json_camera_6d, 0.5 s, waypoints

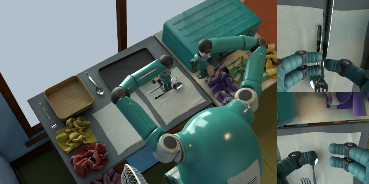R 325 -104 1906, -3 53 85, 55 72 -43, 18, tips 0 -18 129, 12 17 131, -12 17 130. L 134 -29 1913, -3 52 85, -55 -72 42, 3, tips 0 11 129, 12 -9 130, -12 -9 130. Base. Camera 2466, 2 -52 -85
{"right": {"position": [0.325, -0.104, 1.906], "rotation": [0.836, -0.451, 0.312, 0.547, 0.720, -0.427], "gripper": 0.018, "thumb": [0.000, -0.018, 0.129], "index": [0.012, 0.017, 0.131], "middle": [-0.012, 0.017, 0.130]}, "left": {"position": [0.134, -0.029, 1.913], "rotation": [-0.837, 0.457, -0.302, -0.547, -0.723, 0.422], "gripper": 0.003, "thumb": [0.000, 0.011, 0.129], "index": [0.012, -0.009, 0.130], "middle": [-0.012, -0.009, 0.130]}, "base": [0.000, 0.000, 0.000]}

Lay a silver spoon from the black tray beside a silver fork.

{"right": {"position": [0.325, -0.104, 1.906], "rotation": [0.836, -0.451, 0.313, 0.548, 0.720, -0.426], "gripper": 0.018, "thumb": [0.000, -0.018, 0.129], "index": [0.012, 0.017, 0.131], "middle": [-0.012, 0.016, 0.130]}, "left": {"position": [0.173, -0.031, 1.950], "rotation": [-0.837, 0.459, -0.299, -0.547, -0.724, 0.420], "gripper": 0.000, "thumb": [0.000, 0.007, 0.126], "index": [0.012, -0.006, 0.129], "middle": [-0.012, -0.006, 0.129]}, "base": [0.000, 0.000, 0.000]}
